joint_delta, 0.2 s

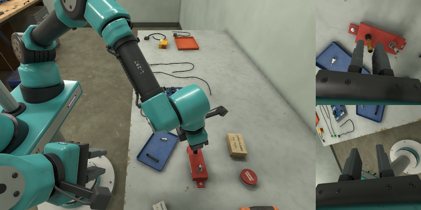R joints 24 11 137 -125 -34 -69, 476 -281 211, 34 63 -70, 2 -75 -66, 30. L joints -32 64 77 -40 47 77, 722 -124 87, 25 7 -97, 31 -95 1, 19. Camera 623 -451 565, -6 71 -70, 100 10 2

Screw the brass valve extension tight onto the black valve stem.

L490534430517598732500
